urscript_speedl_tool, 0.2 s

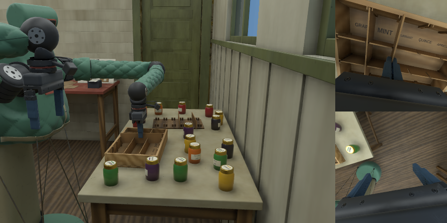R -312 212 727, 0 100 0, -14 0 -99, 110. L -123 457 1277, 5 100 0, -12 0 -99, 2. Base. Camera 526, 0 26 97, 100 0 0

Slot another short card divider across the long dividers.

speedl(in_tool([0.000, 0.000, 0.000, 0.00, 0.00, 0.00]), a=5) # right
rq_move(0) # right
speedl(in_tool([0.000, 0.001, 0.043, 0.00, -0.12, 0.00]), a=5) # left
rq_move(255) # left
set_base([0.000, 0.000, 0.00])
